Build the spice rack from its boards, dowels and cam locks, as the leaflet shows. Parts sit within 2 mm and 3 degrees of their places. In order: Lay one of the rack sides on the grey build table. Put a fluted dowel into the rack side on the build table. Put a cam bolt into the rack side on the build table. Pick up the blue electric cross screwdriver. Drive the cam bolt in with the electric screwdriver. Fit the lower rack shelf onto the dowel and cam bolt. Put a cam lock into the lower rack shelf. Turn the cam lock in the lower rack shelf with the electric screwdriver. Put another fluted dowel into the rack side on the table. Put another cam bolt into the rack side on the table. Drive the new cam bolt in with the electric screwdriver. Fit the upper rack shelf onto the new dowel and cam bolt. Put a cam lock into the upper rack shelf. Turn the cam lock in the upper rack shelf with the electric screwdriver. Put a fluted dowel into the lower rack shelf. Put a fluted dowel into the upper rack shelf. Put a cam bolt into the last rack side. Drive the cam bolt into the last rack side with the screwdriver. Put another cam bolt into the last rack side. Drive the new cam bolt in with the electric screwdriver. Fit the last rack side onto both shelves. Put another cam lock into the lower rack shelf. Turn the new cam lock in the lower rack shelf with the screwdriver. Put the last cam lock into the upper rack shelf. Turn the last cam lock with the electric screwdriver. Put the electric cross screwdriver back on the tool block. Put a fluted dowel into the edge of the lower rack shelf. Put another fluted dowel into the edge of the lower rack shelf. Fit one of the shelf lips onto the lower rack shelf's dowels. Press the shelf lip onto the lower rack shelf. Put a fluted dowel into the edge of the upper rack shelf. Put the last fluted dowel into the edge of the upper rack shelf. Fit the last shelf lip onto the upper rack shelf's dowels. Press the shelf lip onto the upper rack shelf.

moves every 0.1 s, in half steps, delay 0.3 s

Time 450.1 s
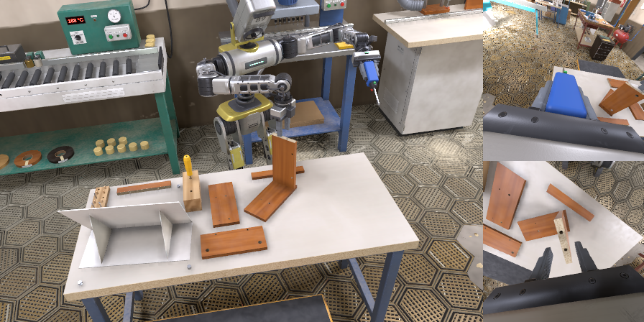C538 R527724583501600500562500579044e457674600 L625697635503541409400500496042e615691755

hold
L500498500
hold
R500504500
R502524501
R503550499
R503572499
R500584500
R500578500e502534494
R500562500e503522497
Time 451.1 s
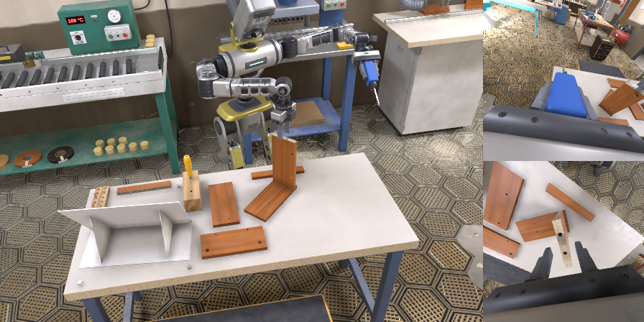C538 R528729583500600500562500579044e457676599 L626696635503541409400500496042e615691755

R499544502
R500530500
R500516500
hold
hold
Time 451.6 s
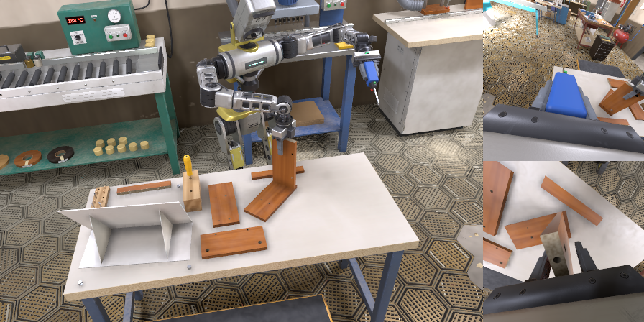C538 R528747583500600500562500579044e457685598 L626697635503541409400500496042e615691755

hold
hold
hold
R501498498
hold
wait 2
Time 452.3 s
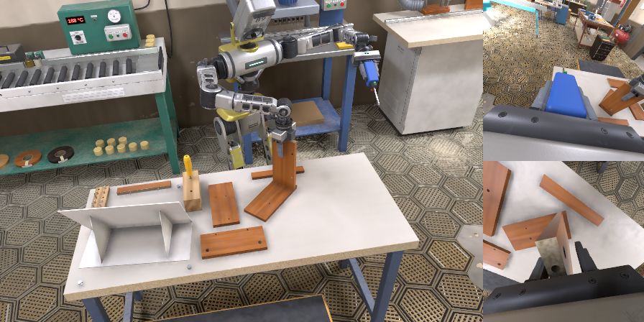C538 R528750583500600500562500579044e457686598 L625696635503541409400500496042e615691755

R500500500500500500460
R500500500500500500460
R498500499500500500465
hold
R498492499
R499478502
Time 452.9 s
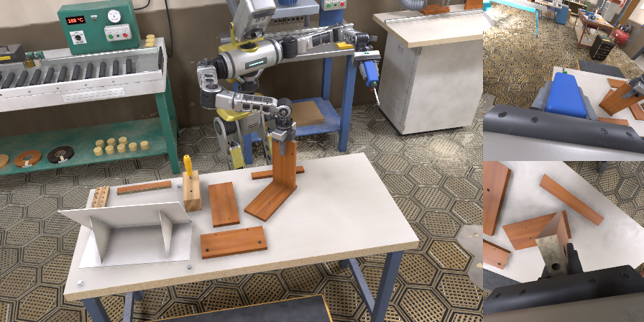C538 R528750583501600500562500579016e458686598 L626697635503541409400500496042e615691755

R512466503500502500500
R534462507497506501500
R559468515497510501500
R576480520498514499500
R584492522498516499500e585498524
R587496521497518501500e592500534
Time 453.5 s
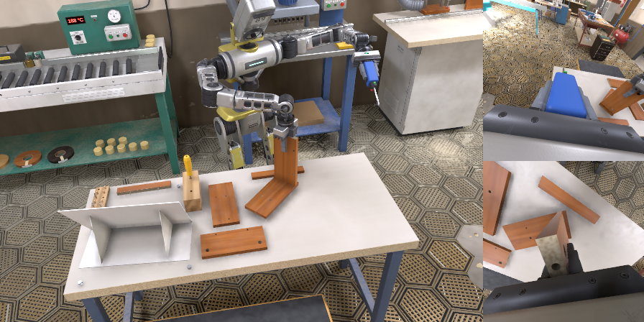C538 R531745584500600501564499577016e461684598 L625696635503541409400500496042e615691755

R587496521496518500500e592504540
R584496522497516501500e594510550
R570504518497514501500e581512551
R550518514498510499500e555516540
R526528506e531518524
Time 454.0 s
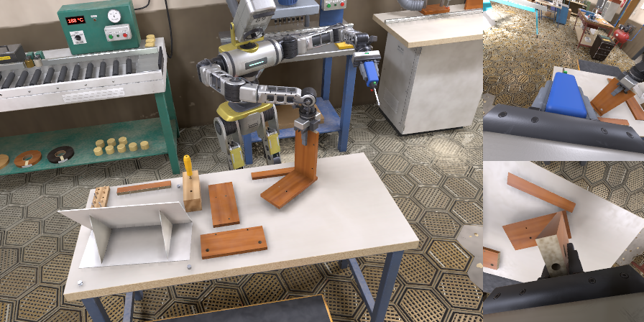C538 R554743589501600501575499566016e484685606 L626697635503541409400500496042e615691755

R508526501497502501500
R499516497
hold
R499498502
hold
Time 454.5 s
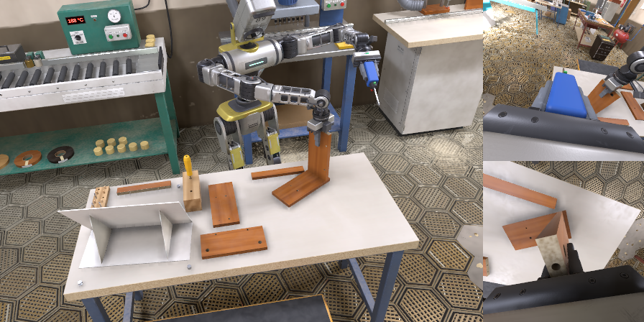C538 R566749592501600500580499560016e497689615 L626697635503541409400500496042e615691755

hold
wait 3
R500500500500500500528
hold
hold
hold
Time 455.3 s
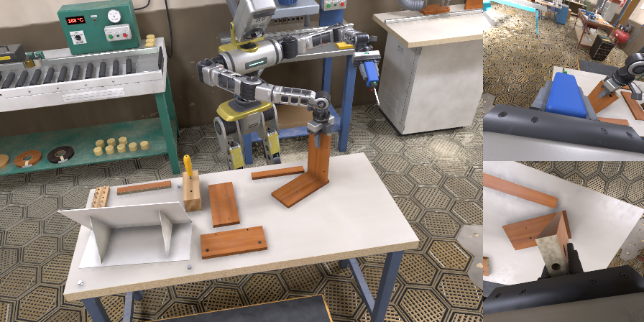C538 R566750592500600500580500560016e497690615 L626697635503541409400500496042e615691755

R499486502
R499460502
R498434499
R498414499
R500410500
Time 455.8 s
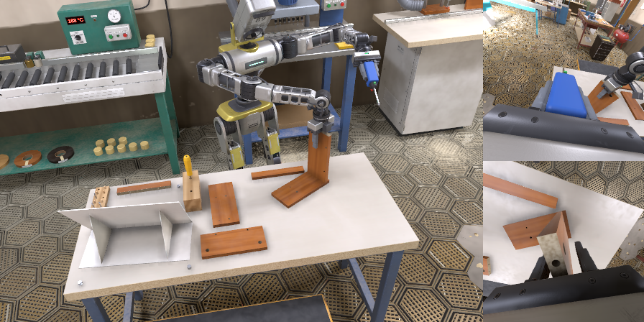C538 R566747592500600500580500560044e498689615 L626697635503541409400500496042e615691755

R499424502
R488450502
R471480501e461476475
R449498503 L498498499
R432500507
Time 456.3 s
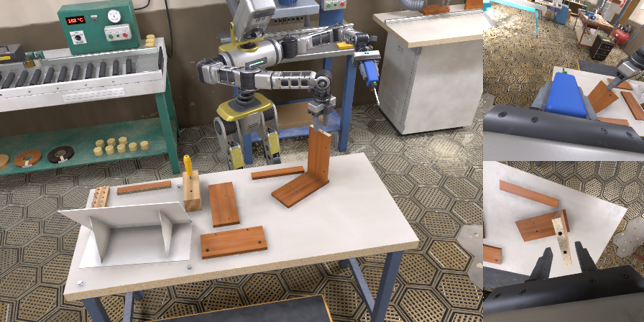C538 R566726592501600499580500560044e498680617 L626697635503541409400500496042e615691755

R423498507
R421498508
R430500508
R443502507e442492483
R464500504
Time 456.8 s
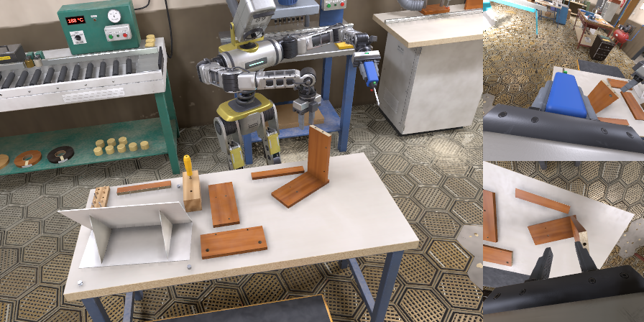C538 R552725593501600499580500560044e480675606 L625697635503541409400500497042e615691755

R484500502
hold
hold
hold
B501500497
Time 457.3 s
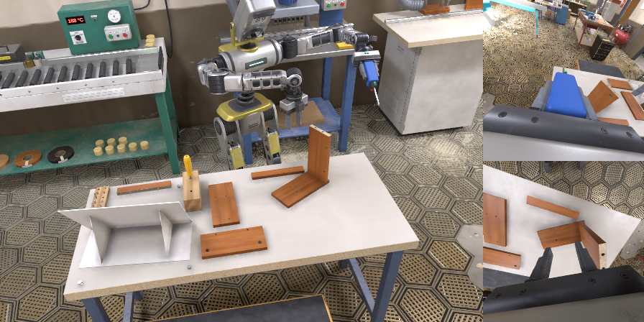C538 R539725595501600499580500560044e467673602 L625697635503541409400500496042e615692755

B504500487
B508500473
R497500497 L498500495 B512500459
B515499448
B518499439
R498500499 L498498499 B520499433
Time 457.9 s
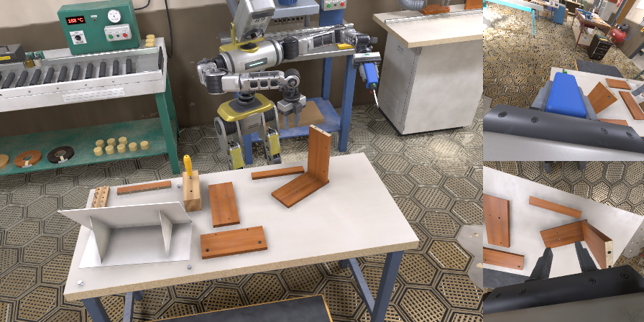C538 R535725592500600499583500556044e463673601 L623696628499541409400500501042e617692748

B521499430
B521498429
B520498431
B519499437
B516499445
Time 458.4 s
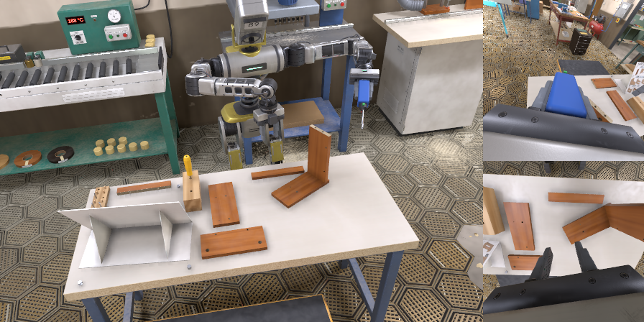C538 R509725575500600499594500535044e442673602 L604697589478541412403500524042e627692707

B513499456
B509500468
L502496504 B505500482
R502498502
R504498501 L505498503
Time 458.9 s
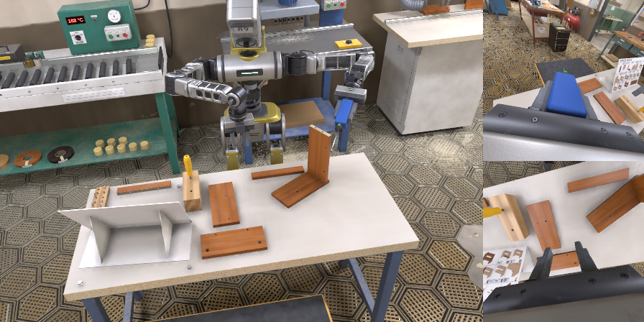C538 R482725566500600500599500513044e422673607 L577697558458541419411500546042e626692667

hold
R500500500
hold
hold
hold
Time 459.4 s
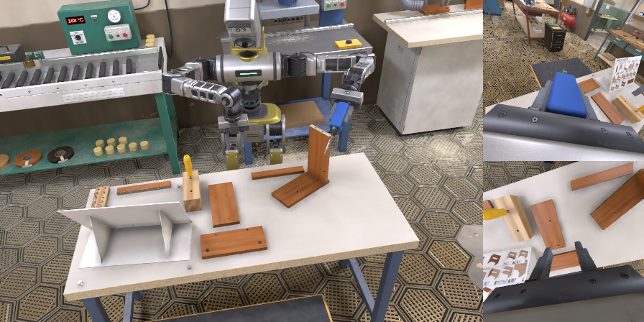C538 R479725565500600499600500510044e420673608 L573697555456541420412500548042e626692663

R476504502500492500476
R450510504502482500500
R426514507502472500500
R408518510502464502500
R392520510503460504500e426510535
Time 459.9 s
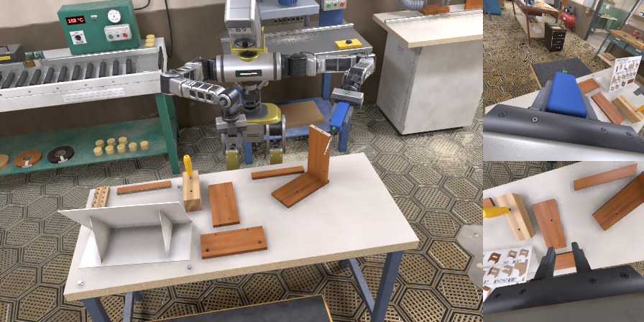C538 R475726565500600500599500514020e418674608 L574697555456541420413500548042e626692663

R382520512503460504500
R381520514501458506500
R381522516501458508500
R381524516501458510500
R381528516500458514500e446510555
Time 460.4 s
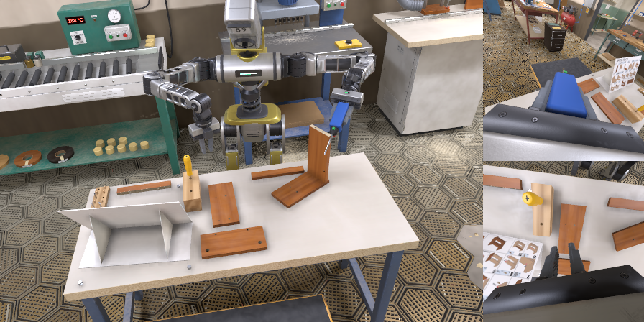C538 R450730567498600501590501544020e399678617 L573697555456541420413500549042e626692663

R381534518500458516500e452510554
R383534518500458516500e455518553
R383540518501458518500e461518552
R387546517501458520500e466516554
R389550517501460522500
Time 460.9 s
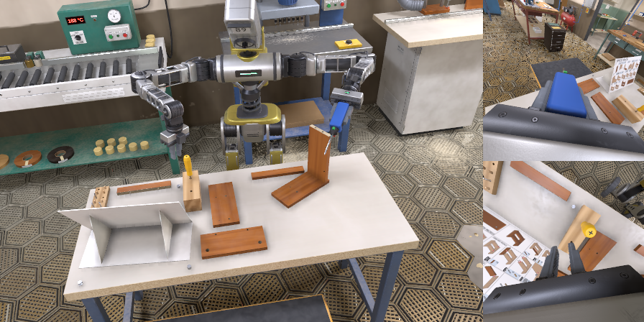C538 R413739572486599498561510579020e382682632 L573696555456541420413500548042e626692663

R389552517504460524500
R392558518504458526500
R394560518504458528500
R396560520504460530500
R398562520504460530500
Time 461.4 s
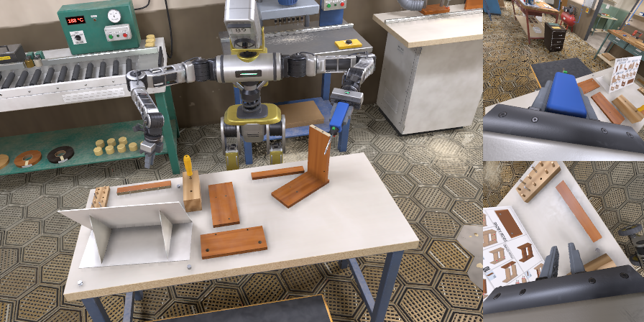C538 R385751577471595492527516595020e373688646 L573697555456541420413500548042e626692663

R396562522505458532500
R396558524505458534500e490510538
R405550525505460532500e493508533
R415542525503462530500e494510529
R431532523502470524500
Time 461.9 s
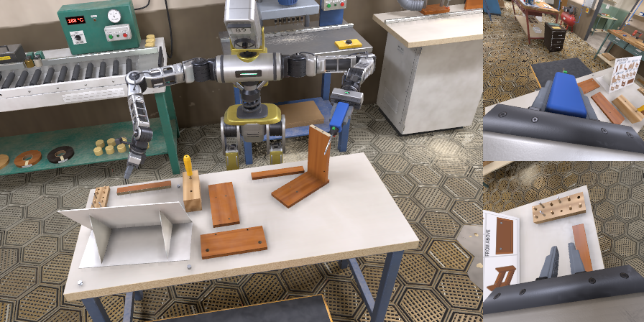C538 R353770583448583480479511597020e369694658 L573697555456541420413500548042e626692663

R450520516503478518500
R473510508501488510500
R492502501
hold
R500500500
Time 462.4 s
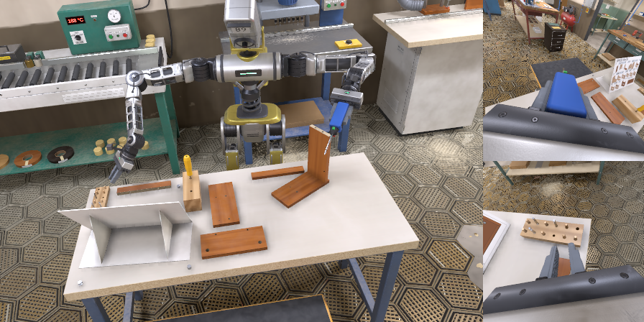C538 R334779589438571466451499587020e367696665 L573697555456541420413500548042e626691663

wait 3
R482502489
R462508479
R454516475
R454522475
R471528484
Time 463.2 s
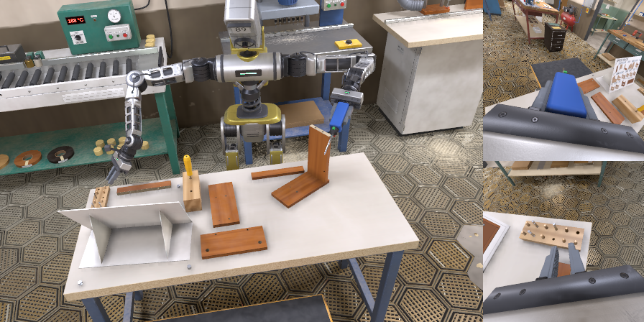C538 R330779587438571466451500587020e367697664 L573697555456541420413500548042e626691663

R489534494
R498530500
R500522502500502500500
R500510500
R500502500
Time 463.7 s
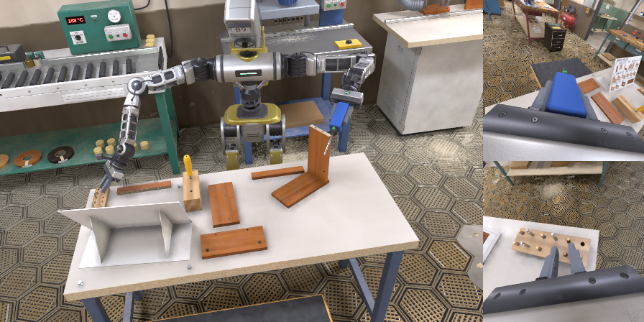C538 R322787583438571466451500587020e370700655 L573697555456541420413500548042e626691663

hold
hold
R500500500500500500480
hold
hold
hold
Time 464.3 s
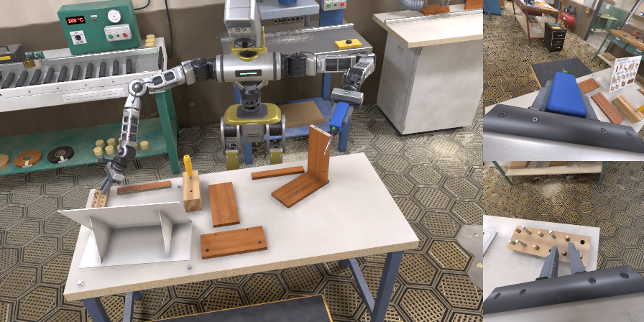C538 R322789583438571466452500588020e371701653 L573697555456541420413500548042e626691663

R500496500
R500476500
R504454499500498500500
R527438490502494500500
R554434480506488499500
R582444469510480499500
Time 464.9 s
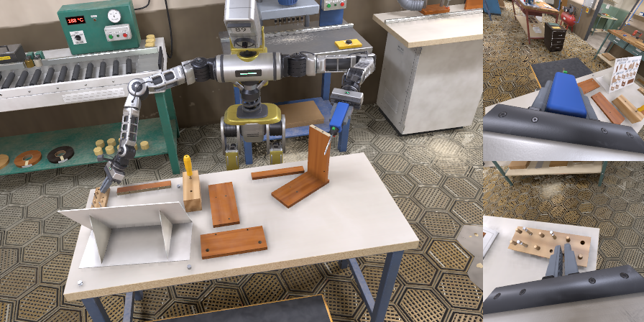C538 R323787583438571466452500587006e370700654 L573697554456541420413500548042e626691663

R602456464512474498500
R610458467514470498500
R613456469512470496500
R613458475512470496500
R614458479510468497500
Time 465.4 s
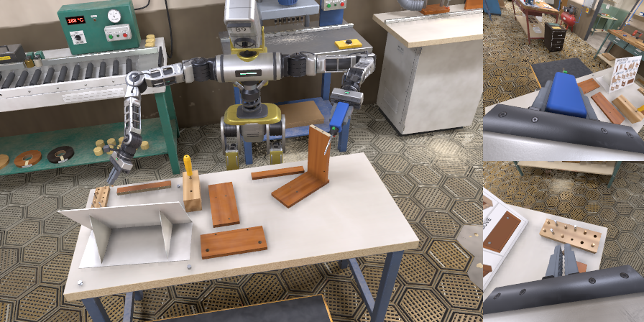C538 R337772577443573463441496581006e368695660 L573697555456541420413500548042e626691663

R614458481510468497500
R615460483510468497500
R617462486508466497500e510482472
R620466488507464495500e511480468
R622472490507462495500e514482461
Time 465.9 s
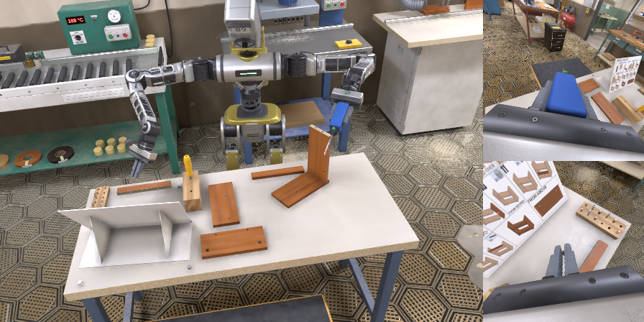C538 R372759570459579455418489556006e369692658 L573697555456541420413500548042e626691663

R624478493505462495500
R625484495503462493500
R625492497503460493500
R627500499503460495500e528486447
R627506499503460493500
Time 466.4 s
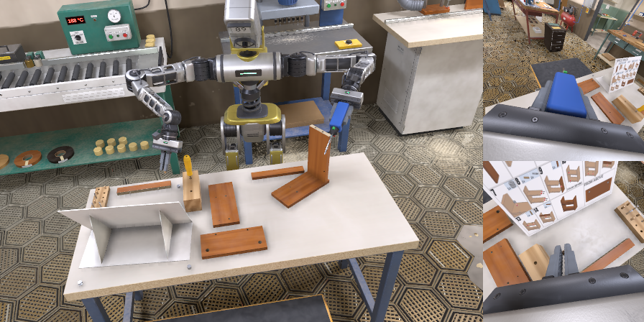C538 R406750567478584450404489524006e372688648 L573696554456541420413500548042e626691663

R625514499501460494500
R624522503499460494500
R622528504499462492500
R622532504499464492500
R620538506497466492500
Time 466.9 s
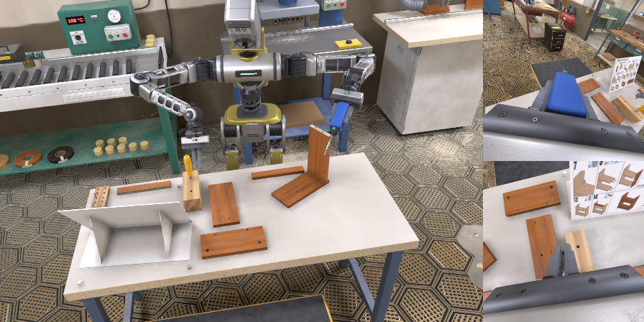C538 R441751566502586448401494486006e381686633 L573697555456541420413500548042e626692663

R619542508495466491500e561526448
R615546509495468491500
R613548509495470493500
R613548509493472491500
R613548511491474491500
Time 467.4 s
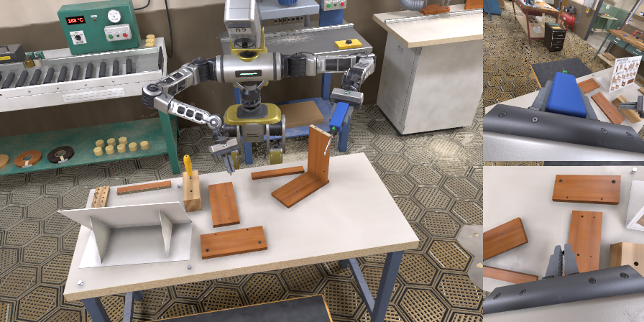C538 R472759568523584451410499456006e396692617 L573697554456541420412500548042e626692663

R611548514491476491500
R610546516491478491500
R604542517489480492500
R593536516489484494500
R575526513491490495500
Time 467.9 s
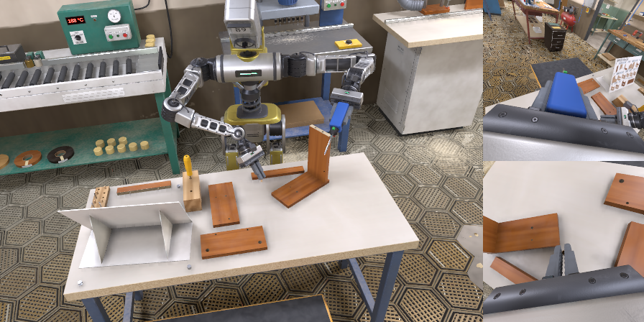C538 R507774571544578456428502431006e416705607 L573697555456541420412500548042e626692663

R554518508493492495500
R527510504
hold
hold
hold
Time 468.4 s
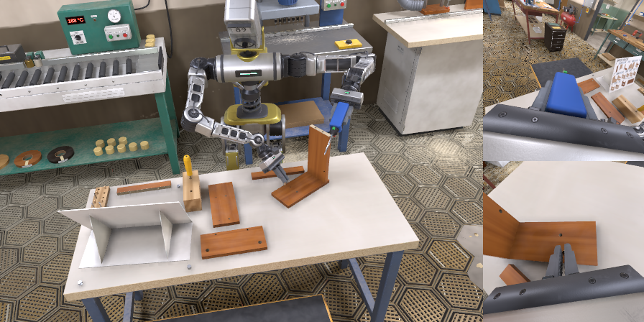C538 R531783575555571457438500421006e434716606 L573697555456541420413500548042e626692663

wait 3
R516502485
R534504473
R542504467
R538504470
R525504478
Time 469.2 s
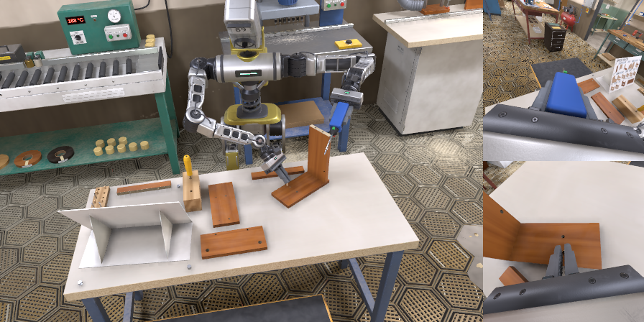C538 R533783574555571456438500421006e436717606 L573697555456541420413500548042e626692663

R514506488
R505510495
R502510500
R498506500
R498504498
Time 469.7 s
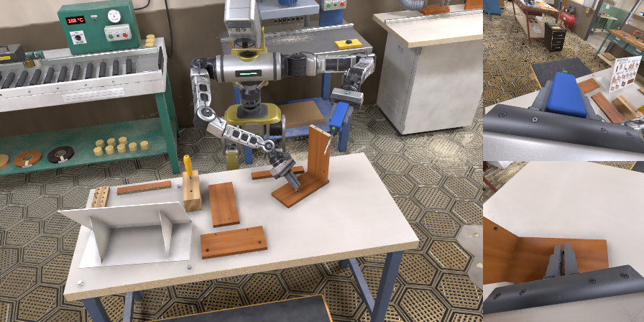C538 R541785567555571456438500421006e447716606 L573697555456541420413500548042e626692663

R500502498
R502500502
hold
R501502504
R498502502
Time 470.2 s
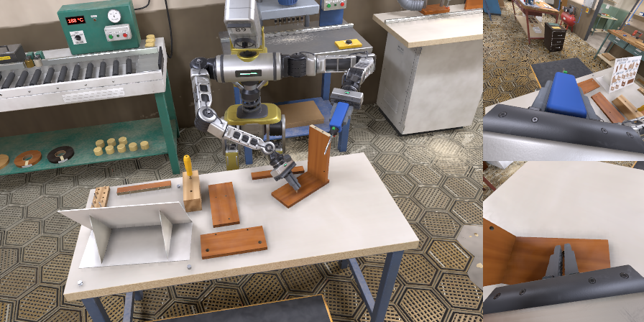C538 R542787567555571457438500421006e448717607 L573697555456541420413500548042e626692663

R496500501
R498500498
hold
R500504498
R500506498
